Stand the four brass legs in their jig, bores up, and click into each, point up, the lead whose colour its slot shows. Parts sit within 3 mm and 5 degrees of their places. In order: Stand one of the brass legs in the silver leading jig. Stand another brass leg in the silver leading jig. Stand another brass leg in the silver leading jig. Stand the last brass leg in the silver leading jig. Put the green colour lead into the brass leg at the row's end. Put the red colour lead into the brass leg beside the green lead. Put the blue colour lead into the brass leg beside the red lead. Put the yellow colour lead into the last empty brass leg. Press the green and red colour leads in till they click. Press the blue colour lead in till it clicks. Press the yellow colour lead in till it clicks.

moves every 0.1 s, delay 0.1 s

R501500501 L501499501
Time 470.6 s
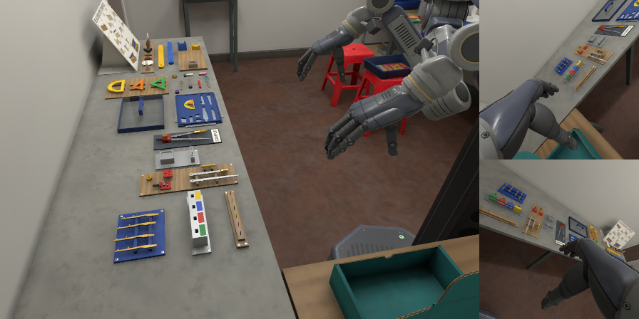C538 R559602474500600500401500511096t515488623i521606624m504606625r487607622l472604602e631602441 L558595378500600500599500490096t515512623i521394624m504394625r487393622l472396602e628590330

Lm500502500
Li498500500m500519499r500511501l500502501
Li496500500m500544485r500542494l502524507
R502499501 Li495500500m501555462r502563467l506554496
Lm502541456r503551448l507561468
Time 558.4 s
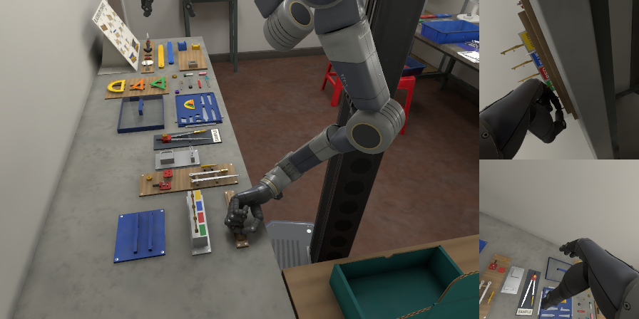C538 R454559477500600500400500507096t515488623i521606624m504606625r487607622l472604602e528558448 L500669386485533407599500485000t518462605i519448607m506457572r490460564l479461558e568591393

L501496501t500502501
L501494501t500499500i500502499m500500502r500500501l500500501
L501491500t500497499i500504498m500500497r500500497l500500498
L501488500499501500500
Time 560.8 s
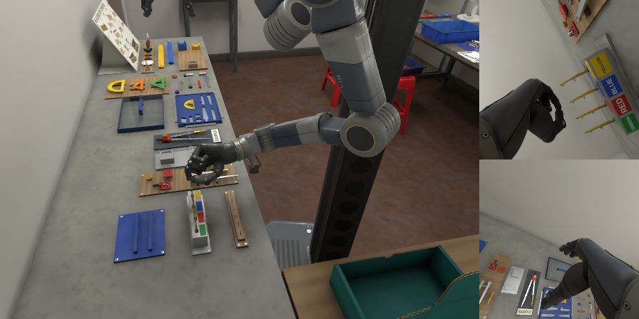C538 R454559477500600500400500507096t515488623i521606624m504606625r487607622l472604602e528558448 L471642405455518412589500454000t517462606i519447607m506456569r490459562l479460556e565591391

L534513493504491499500t500504501m500500502r500501503
L534517488505490499500t500502500m500500502
L533521481505489498500r500500501
L530524475505489498500m500500502
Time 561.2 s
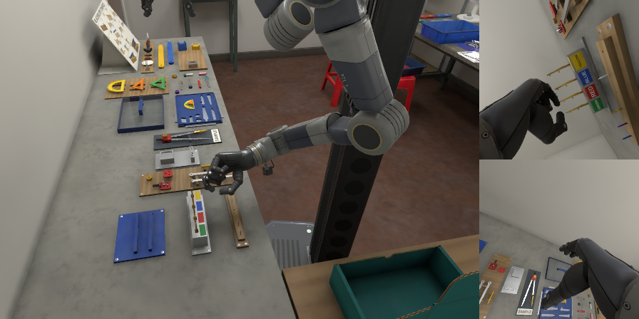C538 R454559477500600500400500507096t515488623i521606624m504606625r487607622l472604602e528558448 L486649401468525409594501467004t517467606i518439608m506455572r490460566l479461559e568590390

L527526474504489498500
L525526475504490498500m500501501
L518523481503493499500m500501501
L511520487502495499500
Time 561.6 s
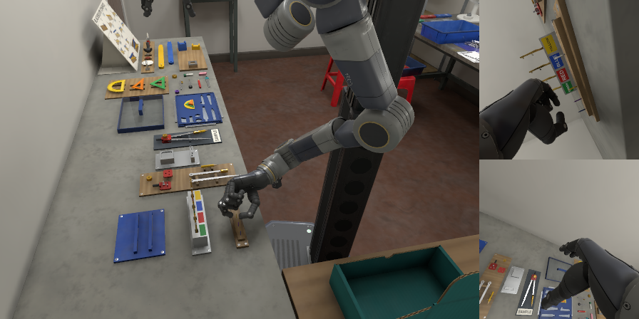C538 R454559477500600500400500507096t515488623i521606624m504606625r487607622l472604602e528558448 L498660389482531407598500482004t517467606i518439608m506456574r490460566l479461559e571589391

L505517493
L502514496
L500509498
L500505499
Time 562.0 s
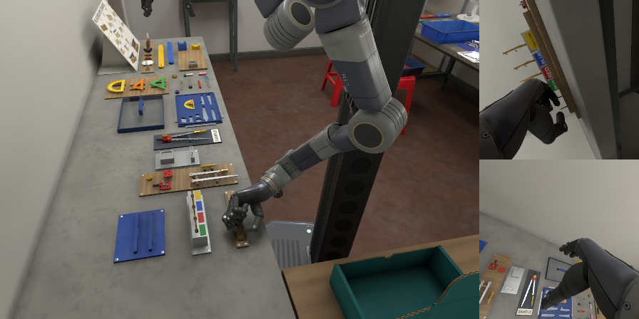C538 R454559477500600500400500507096t515488623i521606624m504606625r487607622l472604602e528558448 L500668386486532407599500485004t517467606i518439608m506457574r490460566l479461559e569590392

L500502500
hold
L501500501
hold
Lt500496500i500504500
Lt500495500i500505500
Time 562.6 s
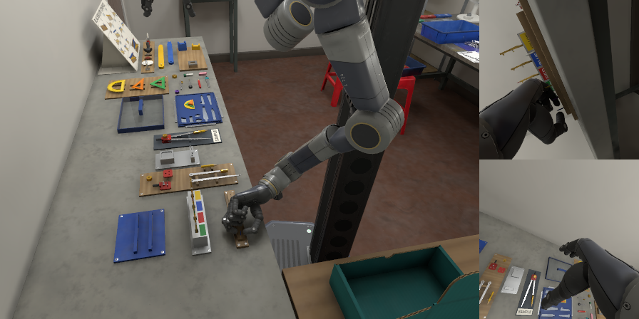C538 R454559477500600500400500507096t515488623i521606624m504606625r487607622l472604602e528558448 L499669386485532407599500485004t517467606i518439608m506457574r490460566l479461559e568591393

Li500505500
Li501505500
Li501505500
Lt500499500i501505499
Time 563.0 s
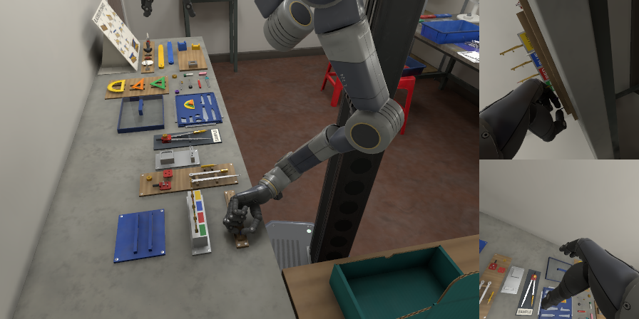C538 R454559477500600500400500507096t515488623i521606624m504606625r487607622l472604602e528558448 L499669386486533407599500485000t517463606i519444608m506457574r490460566l479461559e568591393

Lt500498500
Lt500496500
Lt500500499
Lt500498498i500503498m500500498r500500498l500500499
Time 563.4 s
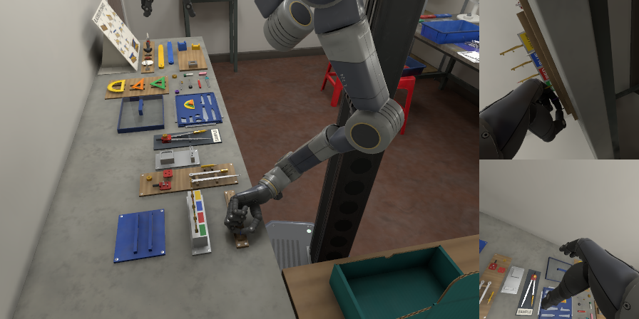C538 R454559477500600500400500507096t515488623i521606624m504606625r487607622l472604602e528558448 L499669386485533407599500485000t517461607i519448608m506457574r490460566l479461559e568591393

Lm500500497r500500497l501500497
Lm500500497
Li501503499m500500497r500500497l501500497
Lm500500497r500500497
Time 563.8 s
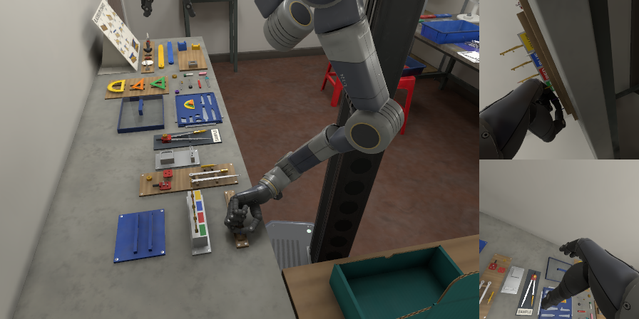C538 R454559477500600500400500507096t515488623i521606624m504606625r487607622l472604602e528558448 L499669386485533407599500485000t517461606i519449607m506456572r490460564l479461557e568591393

L501499500t500499500i500502499m500500497l500499498
L501497500r500499498
L501495500
L501492500
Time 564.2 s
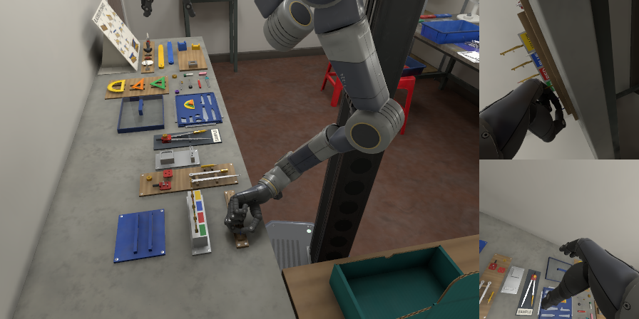C538 R454559477500600500400500507096t515488623i521606624m504606625r487607622l472604602e528558448 L499668386486533407599500485000t517461606i519449608m506456568r490460561l479460555e568591393

L501490501
L502486501499502501500
L501483501e512493495
L501484501499502501500e512493496
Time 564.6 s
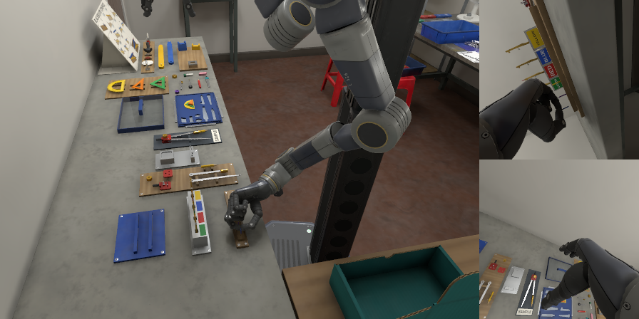C538 R454559477500600500400500507096t515488623i521606624m504606625r487607622l472604602e528558448 L499664386484532407599500484000t517461606i519449608m507456568r490459560l479460554e571589391

L501487501499502501500
L501492500
hold
hold
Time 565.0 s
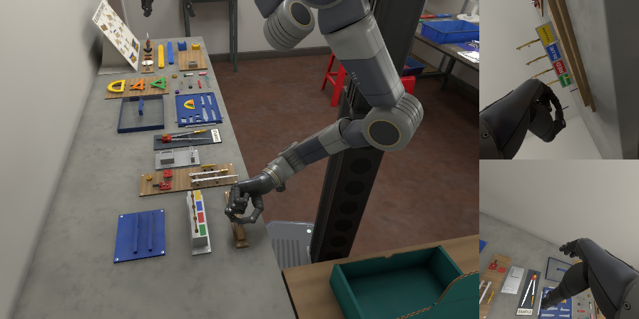C538 R454559477500600500400500507096t515488623i521606624m504606625r487607622l472604602e528558448 L500659386482531407598501481000t517461606i519449608m507456568r490459560l479460554e575587389

hold
hold
L497496506499501500500
L492492512499503500500
L483485521498506501500
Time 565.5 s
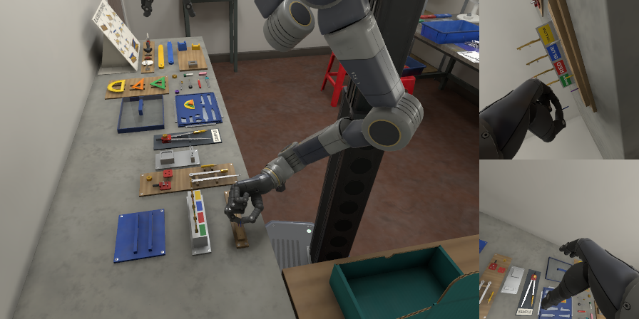C538 R454559477500600500400500507096t515488623i521606624m504606625r487607622l472604602e528558448 L499658386481531407598501481000t517461606i519449608m507456568r490459560l479460554e574587389

L476478529497509502500
L471474533497510502500
L470474534497510502500
L470476530497510502500
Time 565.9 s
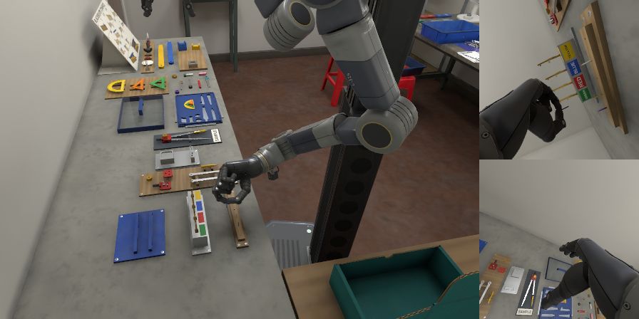C538 R454559477500600500400500507096t515488623i521606624m504606625r487607622l472604602e528558448 L488650397470527408595502469000t517461606i519449608m507456568r490459560l479460554e571588389

L469480522497510502500
L470489510497508501500
L473497500498507501500
L481500496499505501500
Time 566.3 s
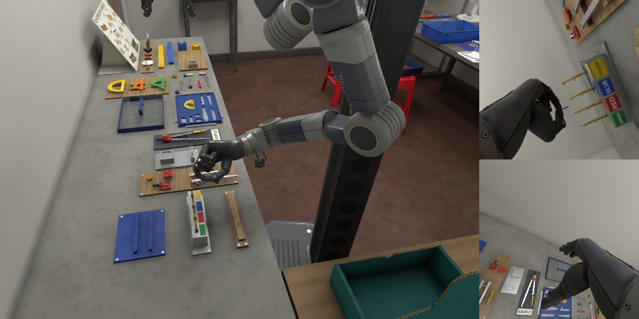C538 R454559477500600500400500507096t515488623i521606624m504606625r487607622l472604602e528558448 L474641407457522412590502457000t517461606i519449608m507456568r490459560l479460554e567591390

L489501495499503501500
L495500497
hold
hold
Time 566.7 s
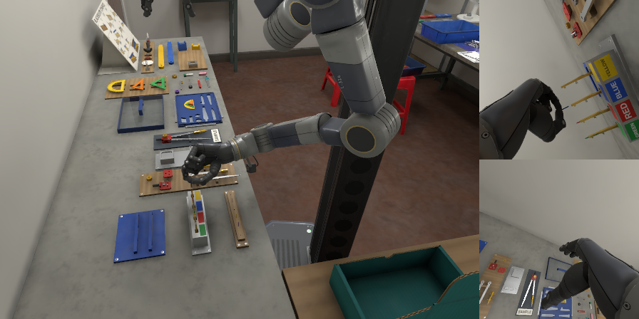C538 R454559477500600500400500507096t515488623i521606624m504606625r487607622l472604602e528558448 L467642405453520414588502452000t517461606i519449608m507456568r490459560l479460554e565592390

hold
L501501500
L501503500499500499500
hold
L501501501
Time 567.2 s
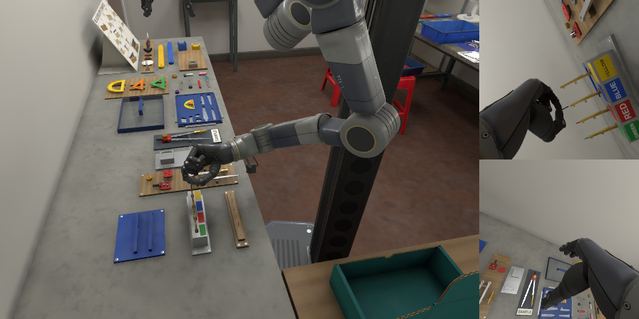C538 R454559477500600500400500507096t515488623i521606624m504606625r487607622l472604602e528558448 L467642405453520414588501452000t517461606i519449608m507456568r490459560l479460554e565592391

L501502500
L501502500
L501502501
hold
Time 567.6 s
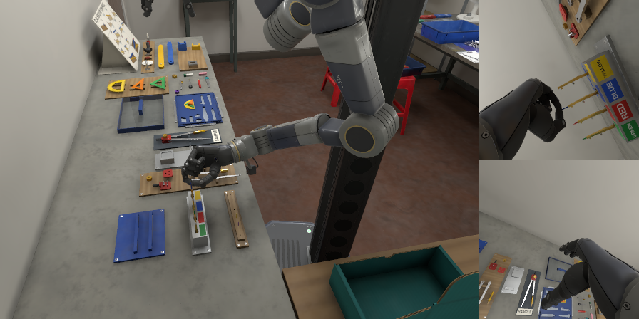C538 R454559477500600500400500507096t515488623i521606624m504606625r487607622l472604602e528558448 L467643405453520414588501452000t517461606i519449608m507456568r490459560l479460554e565592391

hold
hold
L501501501
L501503501
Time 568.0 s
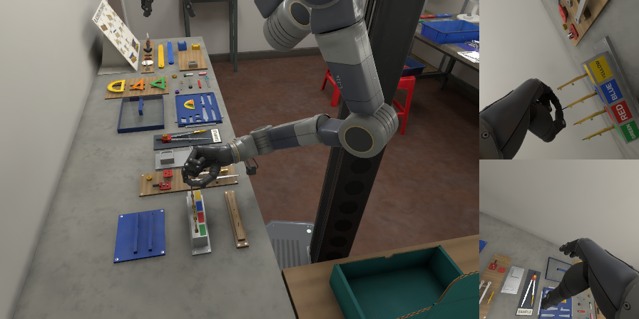C538 R454559477500600500400500507096t515488623i521606624m504606625r487607622l472604602e528558448 L467644405453520414588501452000t517461606i519449608m507456568r490459560l479460554e565592391

L501504501
L501504500
hold
hold
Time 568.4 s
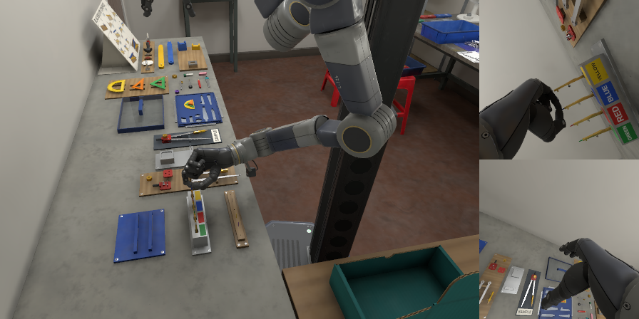C538 R454559477500600500400500507096t515488623i521606624m504606625r487607622l472604602e528558448 L467646405453520414588501452000t517461606i519449608m507456568r490459560l479460554e564593391

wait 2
Lt501500500i500501500
Lt500502500i500498500
Lt500503500i500497500
Lt499505500i499495500
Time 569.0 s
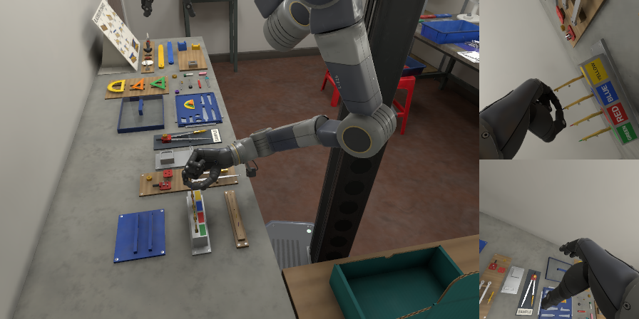C538 R454559477500600500400500507096t515488623i521606624m504606625r487607622l472604602e528558448 L467646405453520414588501452000t518462606i519448608m507456568r490459560l479460554e564592391

Lt500506501i499491500m500500502r500500502l500500502
Lt500503500m500501503r500500503l500501504
Lm500501504r499499503l500501504
Lr500500502
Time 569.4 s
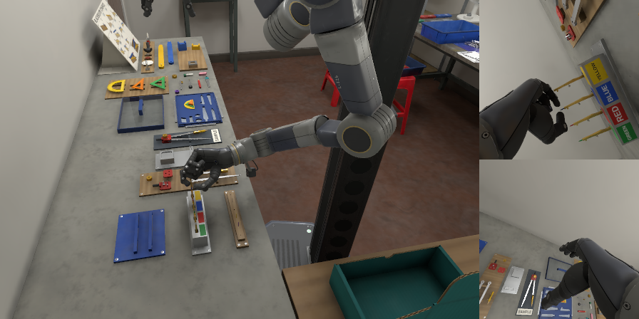C538 R454559477500600500400500507096t515488623i521606624m504606625r487607622l472604602e528558448 L467646405453520414588501452004t517467606i518440608m507457570r490459563l479461557e564592391

Lm500499503r500500502l500500502
L502499502
L503497504t500501500r500500502
L508496506500499500500r500501501
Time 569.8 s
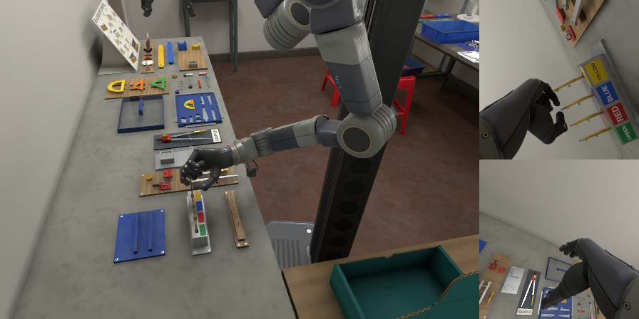C538 R454559477500600500400500507096t515488623i521606624m504606625r487607622l472604602e528558448 L468645405453520414588501452004t517467606i518439608m507457574r490459565l478461560e564592391

L516496508501497500500
L527500507502494499500
L537508502504489499500
L541518496505486498500
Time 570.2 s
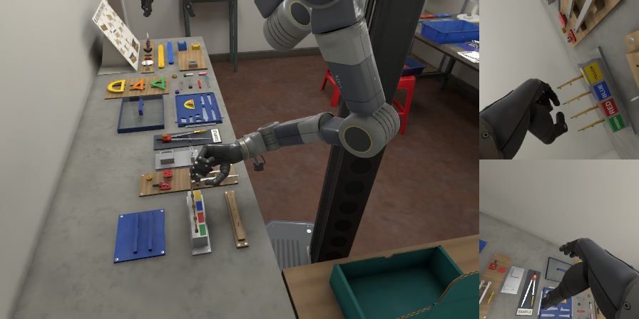C538 R454559477500600500400500507096t515488623i521606624m504606625r487607622l472604602e528558448 L476645408459523412591501458005t517468606i518439608m507456574r490460566l478461560e565592391

L540528492505485498500
L534534490505485498500
L526534490504487498500
L518529491503491498500
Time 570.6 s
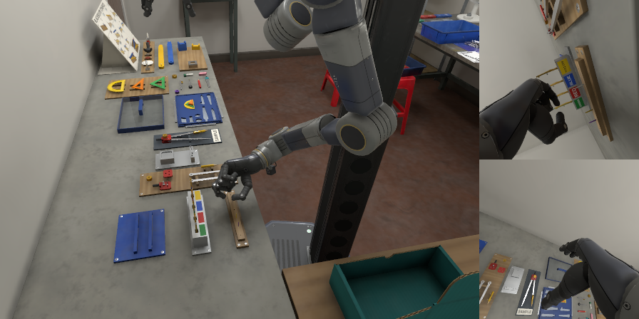C538 R454559477500600500400500507096t515488623i521606624m504606625r487607622l472604602e528558448 L493658404479531407598501478005t517468606i518439608m507456574r490460566l478461560e564593394

L509523493
L503517496501498500500
L501511498
L501506499
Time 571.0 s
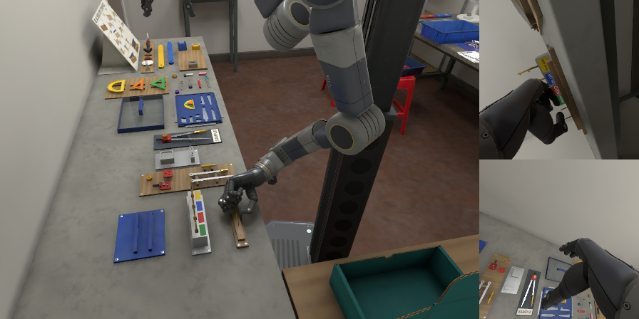C538 R454559477500600500400500507096t515488623i521606624m504606625r487607622l472604602e528558448 L497668401485533407599500485005t517468606i518439608m507456574r490460566l478461560e560595397

hold
hold
hold
Lt500495500i500505500
hold
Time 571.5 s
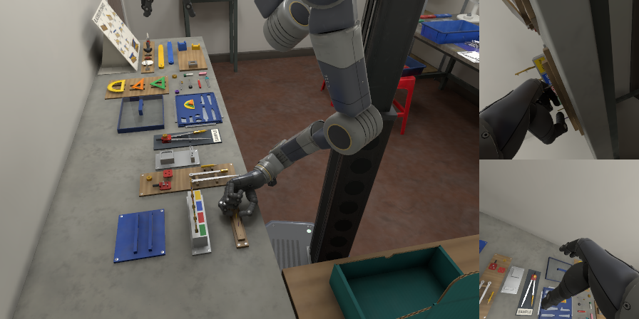C538 R454559477500600500400500507096t515488623i521606624m504606625r487607622l472604602e528558448 L497669401485533407599500485005t517468606i518439608m507456574r490460566l478461560e559595397

Li500505500
Li500505500
Li500505500
Lt500503500i500505500
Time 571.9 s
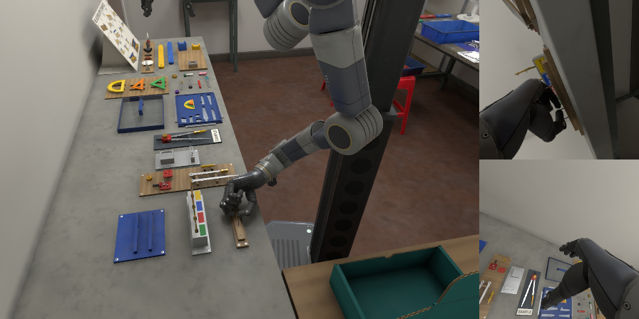C538 R454559477500600500400500507096t515488623i521606624m504606625r487607622l472604602e528558448 L497669401485533407599500485000t517463606i519445608m507456574r490460566l478461560e559595397

Lt500500499i500502498l500500499
Lt500499500i500502499l501500500
Lt500496501i500501500
Lt500496501
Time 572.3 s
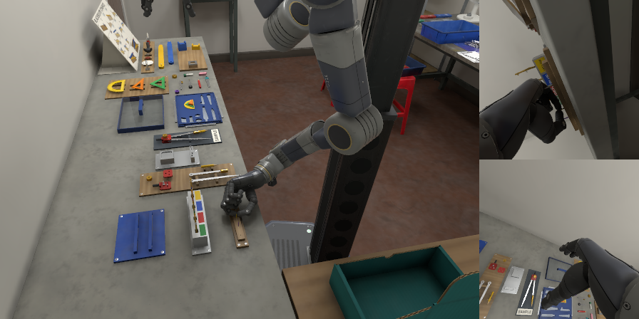C538 R454559477500600500400500507096t515488623i521606624m504606625r487607622l472604602e528558448 L497669401485533407599500485000t517463606i519449607m507456574r490460566l479461559e559595397

Lt500496500
L501499500t500500499i500501499
L501497500t501498498i501504498m500500498r500499498l500500498
L501495500i501505497m500500497r500500497
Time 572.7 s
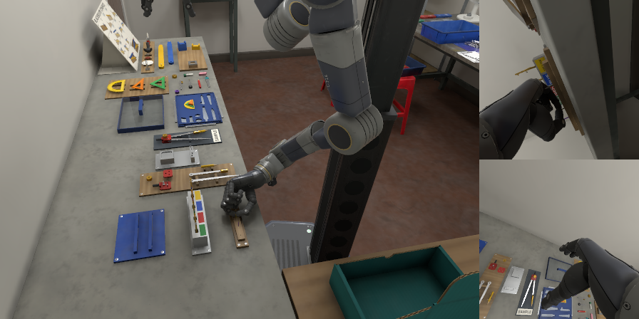C538 R454559477500600500400500507096t515488623i521606624m504606625r487607622l472604602e528558448 L497669401485533407599500485000t517460606i519448608m507456574r490460566l479461560e559595397

L501493500i501504498m500500497l500500497
L501491501499501500500t500498499i500502498m500500497r500500497
L500486502499502500500i500502499m500500497l500500498
L499480503498503500500l500499498
